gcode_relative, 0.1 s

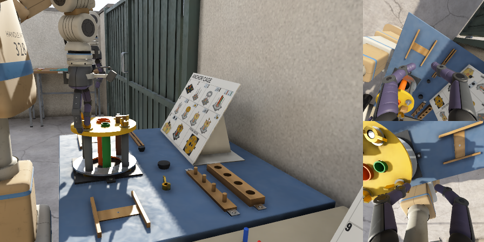R 232 -106 172, 1 0 -100, -35 -94 -1, 51, tips 0 -36 146, 0 32 146. L 307 299 222, 0 0 -100, 87 50 0, 32, tips 0 25 146, 0 -24 147. Base. Camera 163 -864 367, 40 88 -24, 91 -41 3

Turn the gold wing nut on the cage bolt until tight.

T1 G91 G1 X-6.6 Y9.9 Z-0.2 A0.0 B0.0 C0.0 S46.6
T1 M100 (thumb) 0.0 1.3 -0.4
T2 G91 G1 X-0.4 Y-0.2 Z0.2 A0.0 B0.0 C0.0 S32.5
